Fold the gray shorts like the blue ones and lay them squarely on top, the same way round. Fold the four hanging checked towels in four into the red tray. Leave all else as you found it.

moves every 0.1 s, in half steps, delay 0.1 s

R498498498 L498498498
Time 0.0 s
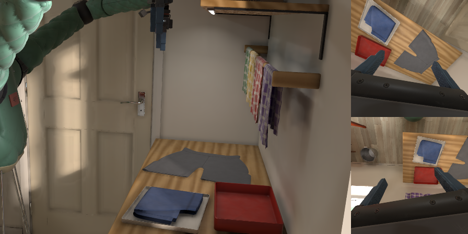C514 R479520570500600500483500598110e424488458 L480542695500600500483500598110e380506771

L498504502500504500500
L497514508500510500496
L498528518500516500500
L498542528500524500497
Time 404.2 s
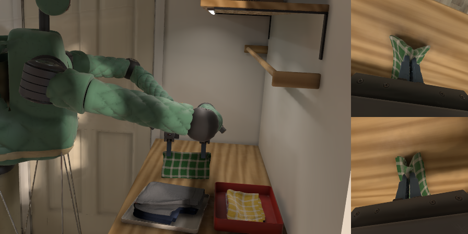C514 R534667716500600500497500400005e517593591 L494666717500600500503500600004e433578822

R500482498 L498482498
R500482498 L498480498
R498482496 L498482498
R498482496 L498484496
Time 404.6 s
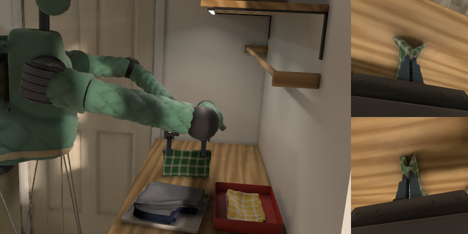C514 R534664716500600500497500400005e517592591 L494663717500600500503500600004e433577823

R500486498 L500486496
R500490498 L500490496
R500492498 L498494498
hold
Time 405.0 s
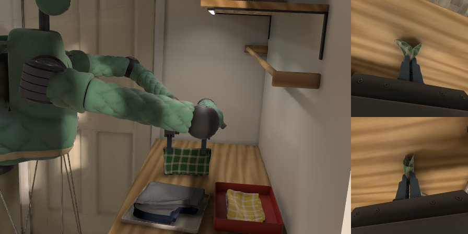C514 R534662716500600500497500400005e517591591 L494661717500600500503500600004e433576823

R498496498
hold
hold
hold
R500488498500502500500 L500488498502502500500
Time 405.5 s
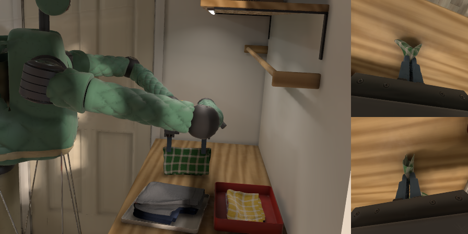C514 R534661716500600500497500400005e517591591 L494661717500600500503500600004e433576823

R502480496502504500500 L500480500502504500500
R503468494504506500500e502490500 L504468502504506500500e510482497
R505462492504508500500e504488496 L506462501506508499500e509478493
R509458489506514499500e501490492 L510458501506512499500e517480492
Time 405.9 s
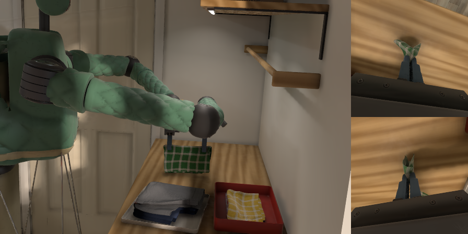C514 R535658715500600501494501400005e518589590 L494658718500600501506499600004e433574823

R511464483506520499500 L514462501506518499500e515480493
R516464477506526497500 L522464500506526499500
R519464470506530497500 L528464498508532497500
R521464462508534497500 L534464497508534497500
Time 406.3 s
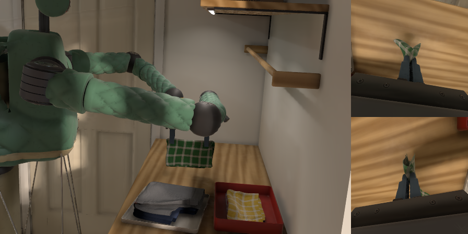C514 R537651713502600505481505402005e518587584 L498651718501600505519495598004e436569822

R520468456508534497500e496496458 L538468497508534497500
R522472452506534497500e496494458 L540472497506534497500
R522474448506534497500e496494458 L544474496508534495500
R519478444508534497500 L544478496508534495500
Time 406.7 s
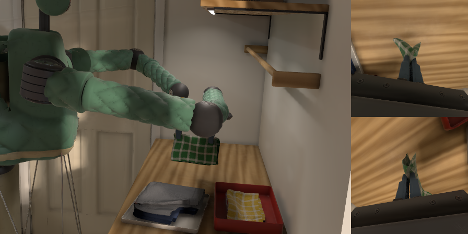C514 R542644704506599509458511410004e518584574 L506644718505599509543489590004e440563819

R519478442508534495500 L546478496508534495500
R515484442506534495500 L544482496506534495500
R511488443506532495500 L540486493506532495500
R507490439506528495500 L537490487505528494500
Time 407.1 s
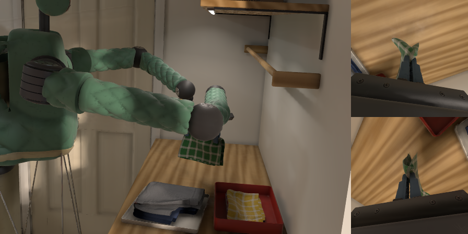C514 R547641693511599512437516424004e516584562 L516641718511599512563484576004e444561816

R506492435503526494500 L536492479505526492500
R506492429503526492500 L535492467505524492500
R505492423503526490500e481500439 L534494457505524492500e541496464
R505492417503526490500e478498432 L534494447505524492500e549496462
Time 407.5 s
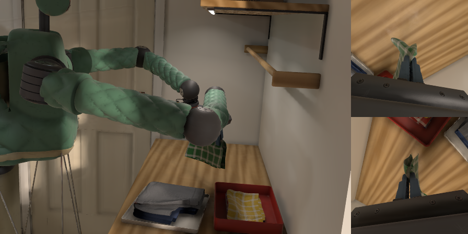C514 R548639680518598513424522439004e513585549 L524639713518598513576478561004e449560812

R503492415503524492500e474500434 L531494439505524492500e546500454
R500496412503524492500e472504432 L528494433505524492500e552504453
R502494409503526492500 L530494429505524492500e554502447
R500496412503526492500 L530496425503524492500e553504443
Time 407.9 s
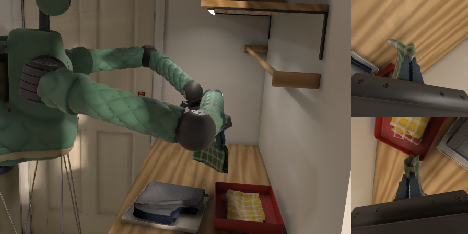C514 R549638663527596512416529454004e507584533 L532638701527596512584471546004e459558803

R501494414501524492500 L529496423503524492500e551504443
R499496416501524492500 L529498423505524492500e553508437
R501492418503526490500 L531494421505524490500e551504437
R501496420503526490500 L529496423503526492500e547506438
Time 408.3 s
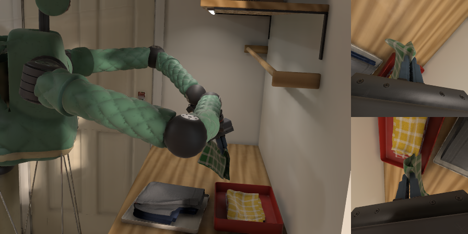C514 R549638645534594509411535471004e499583518 L539638685534594509589465529004e469558792

R504494427503524492500 L532496427503526492500e541504442
R504496433503526492500 L532498433503524490500
R505498439501524492500 L533496441503524490500
R509496445501518490500 L536494447501518488500
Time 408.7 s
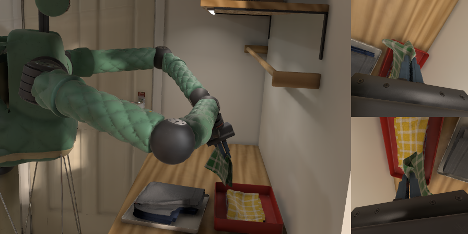C514 R550638628541591505410542489004e491584506 L546638669541591505590458511004e477557780

R512498449501512486500 L536498449501512486500
R516500450499508484500 L536502453501508486500
R522502452499508486500e478500476 L538502453499508486500e526516454
R528506453499508486500e480500480 L540506456499508484500e522516452
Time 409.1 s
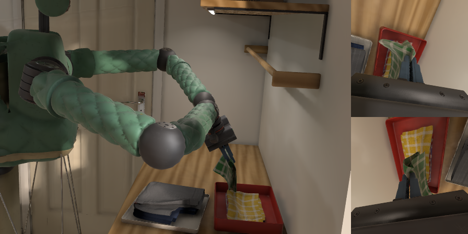C514 R553638617550587500413550498004e484584498 L554638657549587501587451501004e482559771

R530508455499508484500 L540506456499508484500
R530510457499508484500 L539510459499506484500
R535508461501506486500 L541508460499506484500
R535508463501506486500 L537510463501508486500
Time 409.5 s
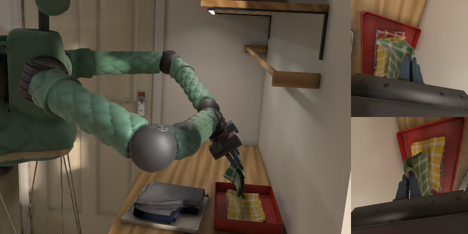C514 R560640607559581497419559503004e479584493 L563640648558581498581442497004e487561763

R531508469499506486500 L533508467501506486500
R524506478499506490500 L526506474499506488500
R515502487499504492500 L517502484499504492500
R507498493 L507500493
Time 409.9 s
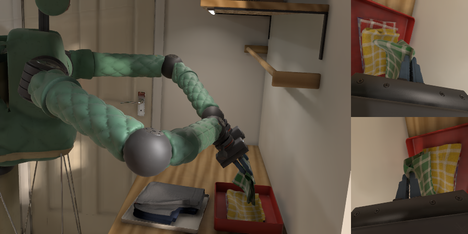C514 R567643600565576494425565506004e476586490 L571643640565575495575434493004e489565757

hold
hold
hold
hold
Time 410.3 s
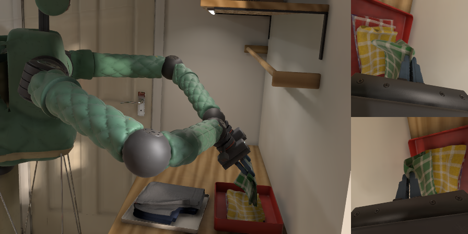C514 R568643599567574493426567507004e476586490 L572643639567574494574433493004e490566755

R498498502
R497498506 L496496504
hold
hold
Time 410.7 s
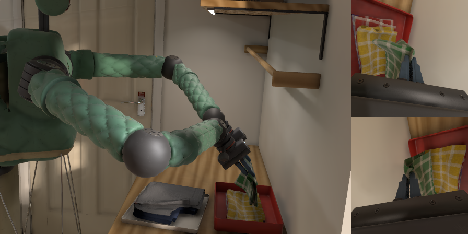C514 R568643599567574493426567507004e476586490 L572643639567574494574433493004e490566756

L498498502
hold
hold
hold
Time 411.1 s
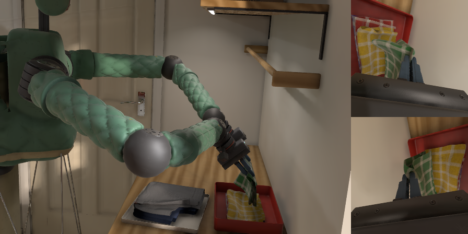C514 R568643599567574493426567507004e476586490 L572643640567574494574433493004e490566756

L496496502
hold
hold
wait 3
R504496502500500498500 L506498501500502498500e505502488
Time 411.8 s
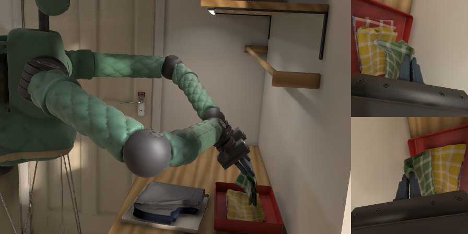C514 R568643599567574493426567507004e476586490 L572643640567574494574433493004e490566756

R514498501500502496500e511502509 L516498501497502494500
R522500500499504492500 L526500498497502492500
R530500499499504490500 L534502497499504490500
R532504499499504488500 L538504499499506488500
